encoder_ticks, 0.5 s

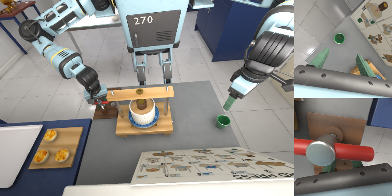R joints 77 66 -90 117 -119 68 38, 358 -327 750, -1 0 -100, 30 -95 0, 37. L joints 111 42 -95 89 -91 84 -101, 549 249 932, 0 0 -100, 53 -85 0, 78. Torso joints 444. Base. Camera 829 -61 1340, -63 -2 -77, 7 99 -8
2920,2802,1021,3375,699,2826,2485,37,3307,2525,972,3058,1015,3008,895,78,444,0,0,2048

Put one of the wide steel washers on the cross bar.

2920,2802,1021,3375,699,2826,2485,0,3307,2525,972,3058,1015,3008,895,78,445,0,0,2048
